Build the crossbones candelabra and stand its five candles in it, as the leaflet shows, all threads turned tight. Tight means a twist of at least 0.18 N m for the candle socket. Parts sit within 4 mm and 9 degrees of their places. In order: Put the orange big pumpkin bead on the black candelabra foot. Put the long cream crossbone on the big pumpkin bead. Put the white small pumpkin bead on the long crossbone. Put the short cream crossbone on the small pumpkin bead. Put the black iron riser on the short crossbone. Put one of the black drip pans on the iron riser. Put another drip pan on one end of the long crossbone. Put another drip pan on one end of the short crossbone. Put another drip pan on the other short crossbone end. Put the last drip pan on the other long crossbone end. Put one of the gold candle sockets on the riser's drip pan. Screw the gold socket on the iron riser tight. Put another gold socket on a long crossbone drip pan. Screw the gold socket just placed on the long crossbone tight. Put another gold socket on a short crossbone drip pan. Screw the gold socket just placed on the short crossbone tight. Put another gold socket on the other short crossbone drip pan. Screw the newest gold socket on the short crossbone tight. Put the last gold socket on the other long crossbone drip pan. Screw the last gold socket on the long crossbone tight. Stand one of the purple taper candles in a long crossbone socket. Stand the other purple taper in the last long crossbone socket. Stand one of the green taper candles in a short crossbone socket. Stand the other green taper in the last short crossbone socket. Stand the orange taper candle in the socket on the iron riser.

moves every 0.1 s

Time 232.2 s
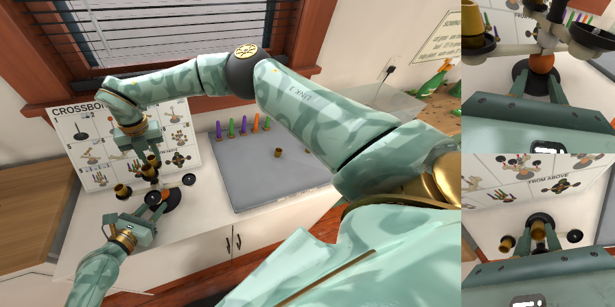C547 R439607340500600500594500535029e509538334 L440637318528530591596500471041e425616196 E463548

R500501500499523500500
R500501500499544500500
R500501500499553500500
R499501500499554500500
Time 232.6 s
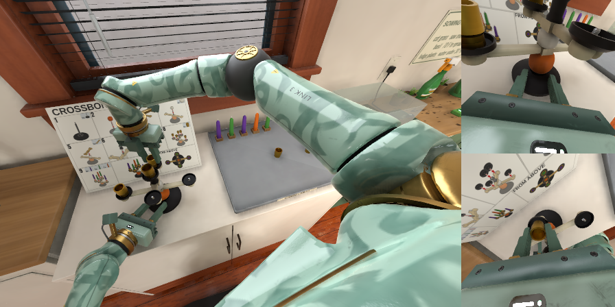C547 R439607340500600501598500481029e510539334 L440637318528530591596500471041e425616196 E463548

R499501501499555500500
R499501501499555500500
R499501501499555501500
R499501501499555501500
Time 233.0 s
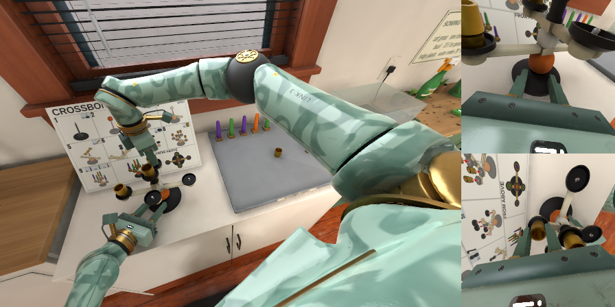C547 R439608340500600500552500414029e510540334 L440637318528530591596500471041e425616196 E463548

R499500501499555500500
R499500501499554500500e501509501
R499500501499554500500
R499500501499555500500
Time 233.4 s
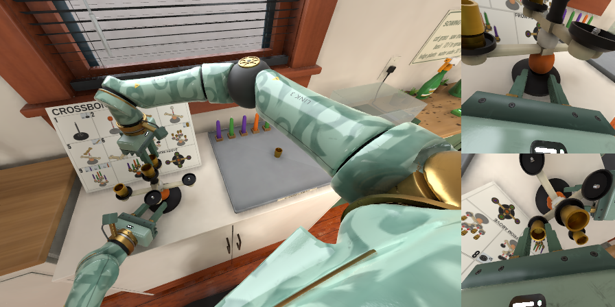C547 R439607340500600500482500402029e510543334 L440636318528530591596500471041e425616196 E463548

R499500502499555500500
R499500502499555500500
R499500502500555501500
R499500502500555501500
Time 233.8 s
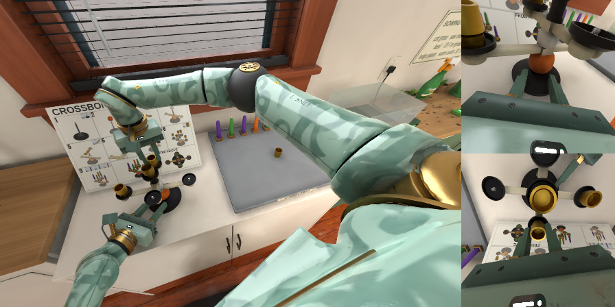C547 R439608340501600500415501448029e511546335 L440636318528530591596500471041e425616196 E463548

R499500502499555501500
R500500502499555501500
R500500502499555500500
R500500502499555500500
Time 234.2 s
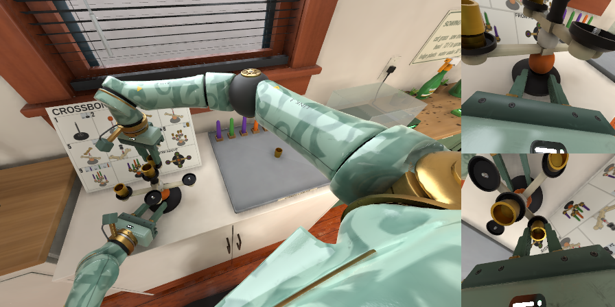C547 R439608340501600500407500538029e511549335 L440636318528530591596500471041e425616196 E463548

R500500502500555500500
R500500502500555500500e501513498
R500500502499555500500
R500500502499555501500
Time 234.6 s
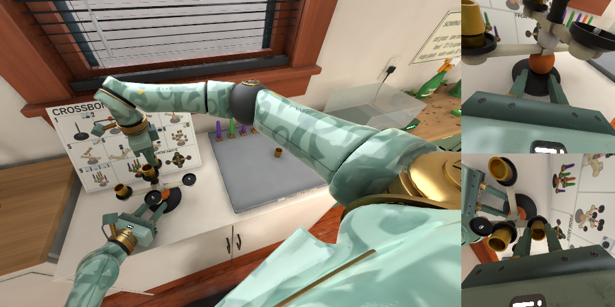C547 R439608340501600500466500594029e511554334 L440637318528530591596500471041e425616196 E463548

R500500502500554500500
R501500502500550500500
R501500502500532500500
hold
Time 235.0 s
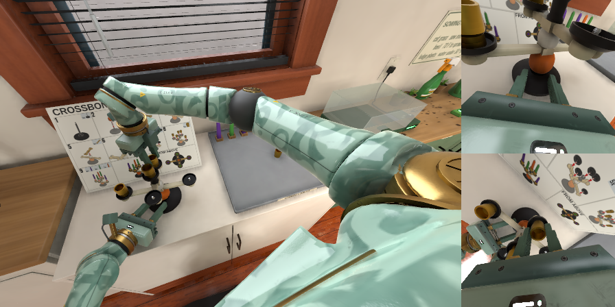C547 R439608340500600500533499594029e511557333 L440637318528530591596500471041e425616196 E463548

hold
R500500502500500500500
hold
R501500502500499500510
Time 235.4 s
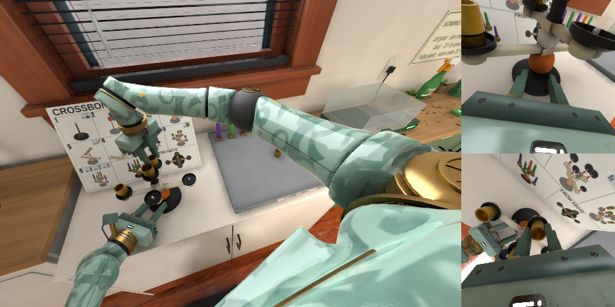C547 R439608340500600500535499594029e511557333 L440637318528530591596500471041e425616196 E463548

hold
R500500501
hold
R499500500500496500500
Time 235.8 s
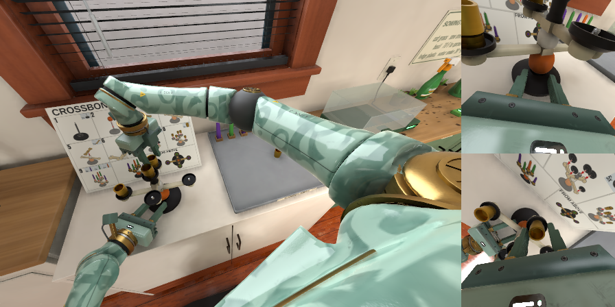C547 R439608340500600501534499594039e511557333 L440637318528530591596500471041e425616196 E463548

R500500501500478500500
R500501501500457500500
R499501500500448500500
R499500500500447500500
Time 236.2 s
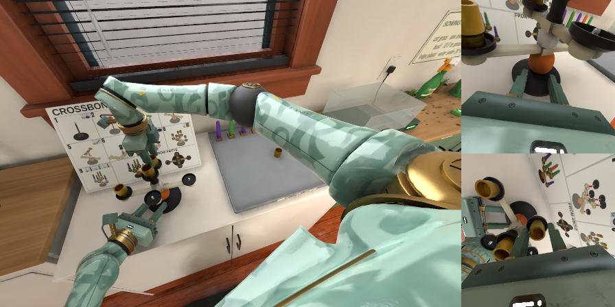C547 R439608340500600500481500598039e511554334 L440637318528530591596500471041e425616196 E463548

R500500500500446500500
R500500501500446500500
R500500501500447500500
R500500501501447500500
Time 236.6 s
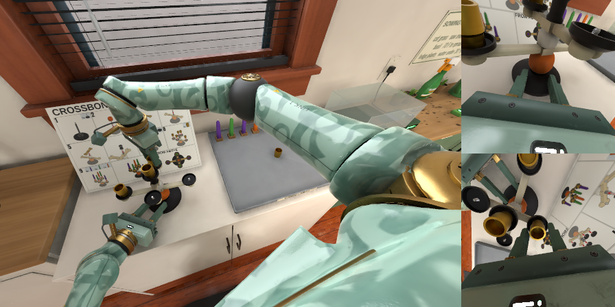C547 R439608340500600500415500553039e511550334 L440637318528530591596500471041e425616196 E463548

R500500501501446500500
R500500501500446500500
R500501500500447500500
R499500500500447500500
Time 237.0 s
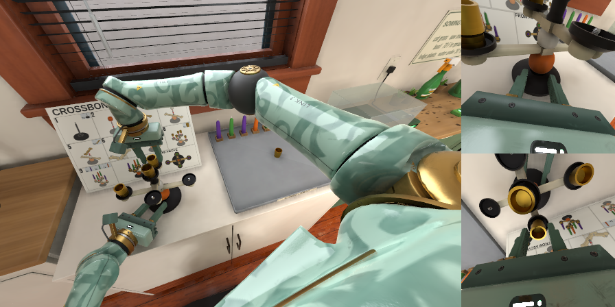C547 R439608340500600500403500475039e511546335 L440637318528530591596500471041e425616196 E463548

R499500500500446500500
R500500501501446501500
R500500501501447501500
R500500501500447500500
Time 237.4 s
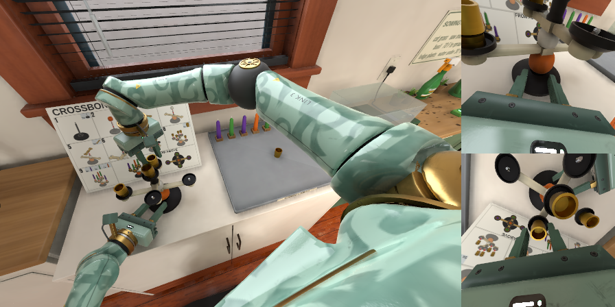C547 R439608340500600501452500412039e511543335 L440637318528530591596500471041e425616196 E463548

R499500501500446500500
R500501500500446500500
R500501500501447500500
R499500500501447500500e499497499
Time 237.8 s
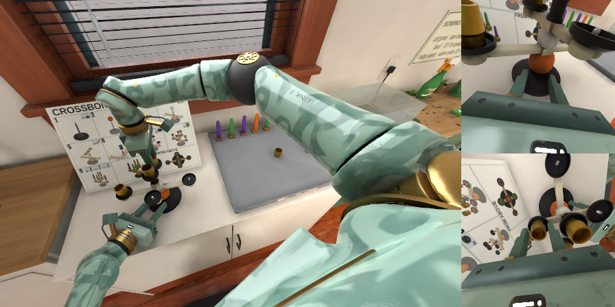C547 R439608340500600500531500405039e510541334 L440637318528530591596500471041e425616196 E463548

R500500501500446500500
R500500501500446500500
R500500501500447500500
R500501500501447500500
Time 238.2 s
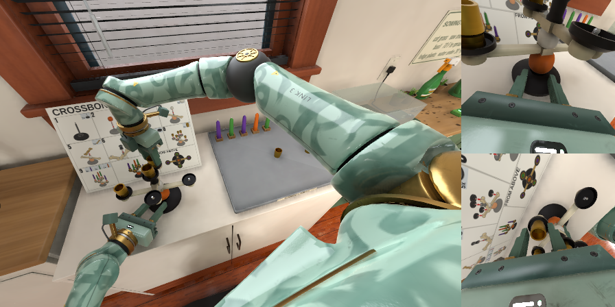C547 R439608340500600500586500449039e510539334 L440637318528530591596500471041e425616196 E463548

R499500500501446500500
R500500501500446500500
R500500501500447500500
R500501501500450500500
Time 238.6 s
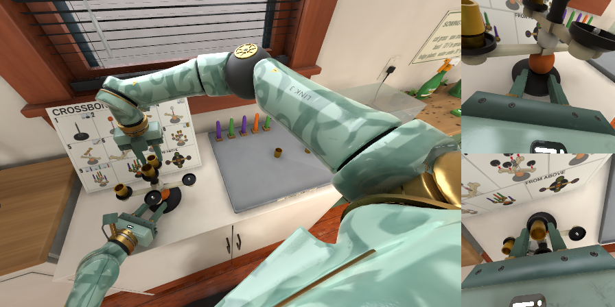C547 R439608340500600500593500537039e509537334 L440637318528530591596500471041e425616196 E463548

R500501500500469500500
R499500501500489500500
hold
hold
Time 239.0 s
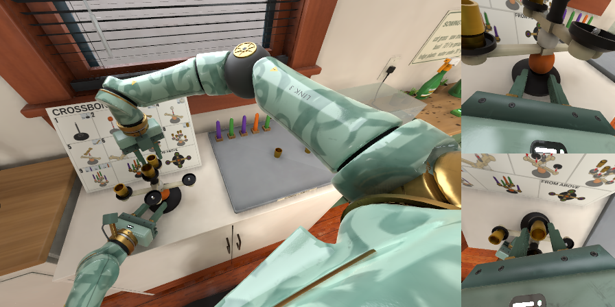C547 R439608340500600500579500562039e509537333 L440637318528530591596500471041e425616196 E463548

R500500500500501500462
hold
R500501501
hold
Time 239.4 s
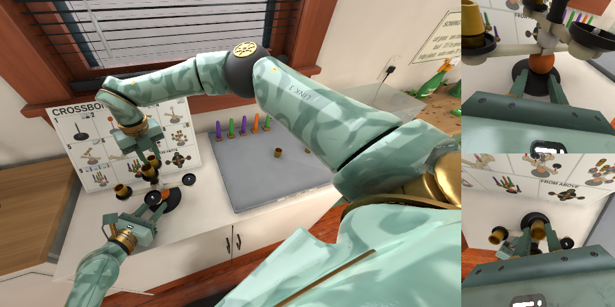C547 R439608340500600500579500561029e509537333 L440637318528530591596500471041e425616196 E463548

R500501501500503500500
R500501501500521500500
R500501501500541500500
R500501501499550500500
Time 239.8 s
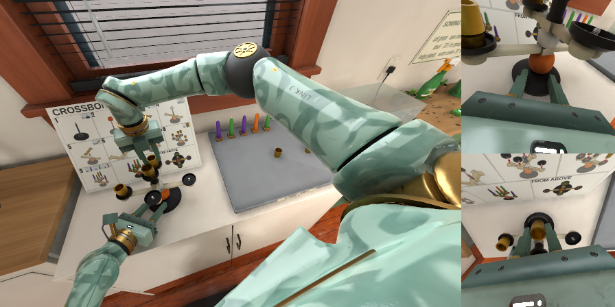C547 R439608340500600500591500542029e509537334 L440637318528530591596500471041e425616196 E463548

R500501501499551500500e501508502
R500501501499551500500
R500501501499551500500
R499501501499552500500
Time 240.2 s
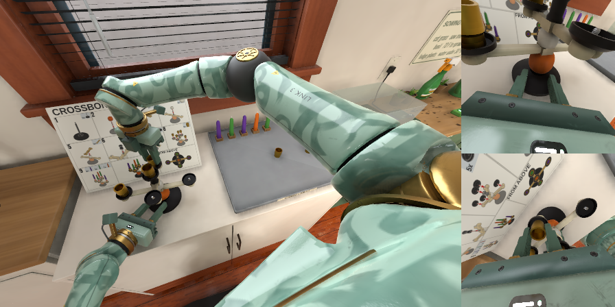C547 R439608340500600500590500457029e510539334 L440637318528530591596500471041e425616196 E463548

R499501501499552500500
R499501501499551500500
R500501501499551500500
R500501501499551500500
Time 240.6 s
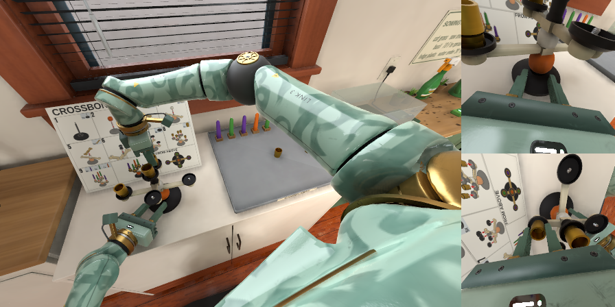C547 R439608340500600500534500406029e510541334 L440637318528530591596500471041e425616196 E463548

R500501501499551500500
R499501501499551500500
R499500501499551500500
R499500501499551500500
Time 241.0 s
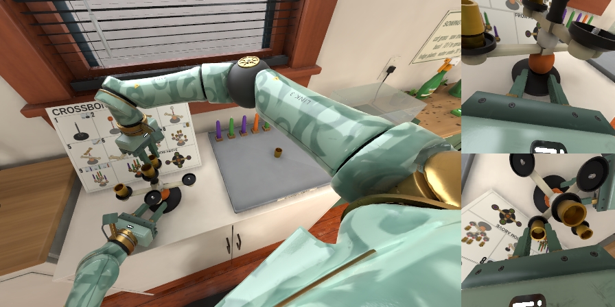C547 R439608340500600500458501409029e510543334 L440637318528530591596500471041e425616196 E463548

R500500501499552500500
R500500501499552500500
R500501501499552500500e501510500
R500501501500552500500
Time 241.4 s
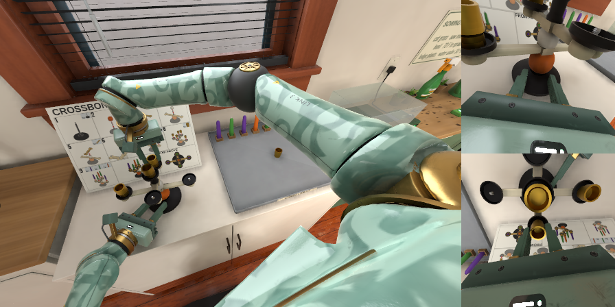C547 R439608340500600500407500464030e511546335 L440637318528530591596500471041e425616196 E463548

R500501501499552500500
R500501501499552500500
R500501501499551501500
R499501500500551501500
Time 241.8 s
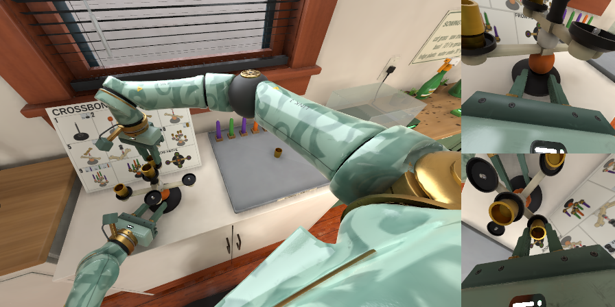C547 R439608340500600500409500540030e511549334 L440637318528530591596500471041e425616196 E463548

R499500501500552500500
R499500501500552500500
R499500501500548501500
R499501501500530501500
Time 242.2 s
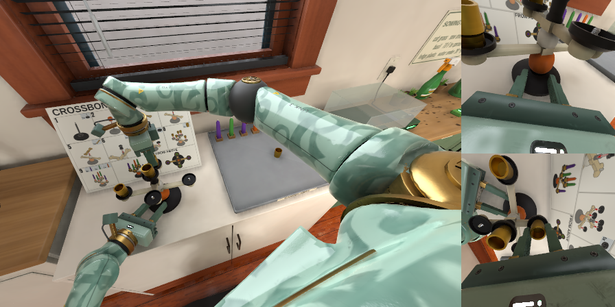C547 R439608340500600500461500592030e511552334 L440637318528530591596500471041e425616196 E463548

hold
R500501502
hold
hold
R500501502500517500500
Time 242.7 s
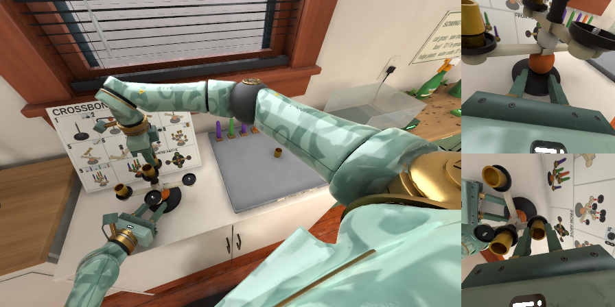C547 R439608340500600500470500595029e511553334 L440637318528530591596500471041e425616196 E463548

R500501502500531500500
R499501501500522500500
R499500502500508500500
hold
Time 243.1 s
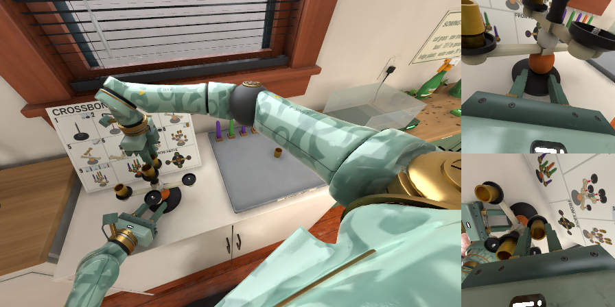C547 R439608340500600500499500600029e511554334 L440637318528530591596500471041e425616196 E463548

hold
hold
R500500502500500500518
hold
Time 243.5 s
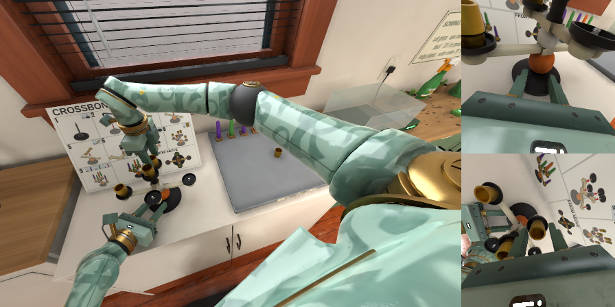C547 R439608340500600500500500600047e511554334 L440637318528530591596500471041e425616196 E463548

hold
hold
R499496500500499500500
R500488500
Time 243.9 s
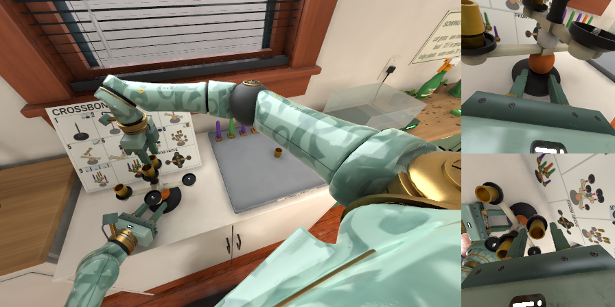C547 R439606340500600500499500600047e511554334 L440637318528530591596500471041e425616196 E463548

R504481502500497500500
R511479504500493500500
R520486507500488500500
R530499510500482500500e529501514
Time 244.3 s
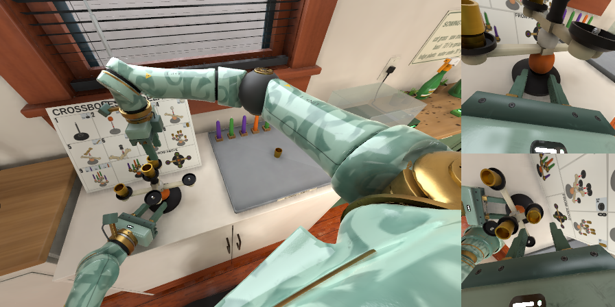C547 R446599342500600501485499599047e516549337 L440637318528530591596500471041e425616196 E463548

R539508513500476499500
R547512515500472499500
R551513516500469500500
R552513516500468500500
